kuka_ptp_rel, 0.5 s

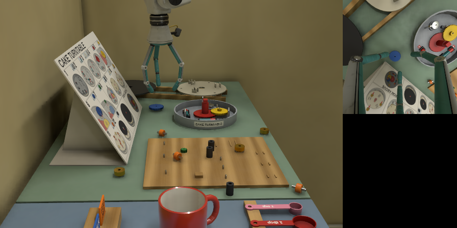R joints 98 83 -110 92 91 -78 -73, 458 -627 84, -1 1 -100, 14 99 1, 73, tips 0 -43 199, 37 21 199, -37 21 199. Torso joints 410. Base. Camera 910 558 459, -36 -87 -35, -92 38 -1

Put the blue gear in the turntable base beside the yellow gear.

PTP_REL {A1 0.22, A2 -3.19, A3 -6.18, A4 -4.56, A5 2.20, A6 5.91, A7 -1.95}
GRIP(73.4)
SET_torso({t1 -1.8})
